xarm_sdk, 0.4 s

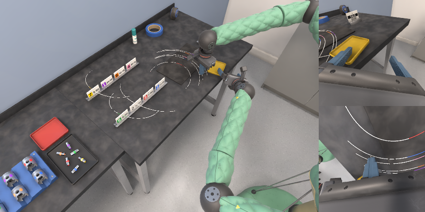R 566 -612 21, -2 -2 -100, 71 -71 0, 0. L 414 -646 -2, 21 -91 -36, -94 -9 -32, 110. Camera 675 193 826, 9 -56 -82, -99 -14 -1
right.set_servo_cartesian([565.7, -611.8, 21.0, -179.8, 1.7, 45.2])
right.set_gripper_position(0)
left.set_servo_cartesian([413.8, -645.8, -2.0, -138.5, -61.5, -122.5])
left.set_gripper_position(850)

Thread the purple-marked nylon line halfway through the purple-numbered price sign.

right.set_servo_cartesian([571.1, -610.7, 22.0, -180.3, 0.9, 43.6])
right.set_gripper_position(3)
left.set_servo_cartesian([410.4, -648.6, -20.0, -149.6, -62.0, -113.9])
